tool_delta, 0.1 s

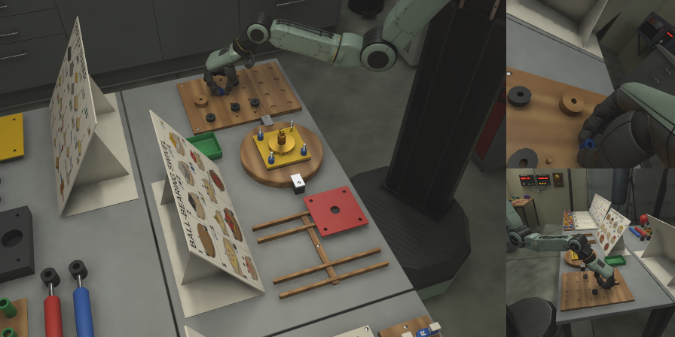R -119 1051 1267, 0 100 0, -98 0 20, 9, tips 20 41 149, 31 68 150, 8 71 149, -14 48 79. Base. Camera 1071, -1 75 66, 100 2 0

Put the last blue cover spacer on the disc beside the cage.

R500500496500500500491t501510496i499496498m500496498r500500497 B500500500
